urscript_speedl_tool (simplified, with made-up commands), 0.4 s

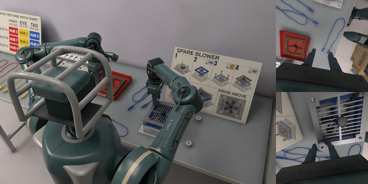R 30 862 912, 0 100 1, -40 1 -92, 35. L -226 745 947, 0 100 0, -44 0 -90, 42. Base. Camera 968, -5 66 75, 100 7 0

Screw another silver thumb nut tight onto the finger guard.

right: speedl(in_tool([-0.001, 0.001, 0.001, 0.01, -0.01, -1.96]), a=5)
right: rq_move(173)
left: speedl(in_tool([0.000, 0.000, 0.000, 0.00, 0.00, 0.00]), a=5)
left: rq_move(158)
set_base([0.000, 0.000, 0.000])
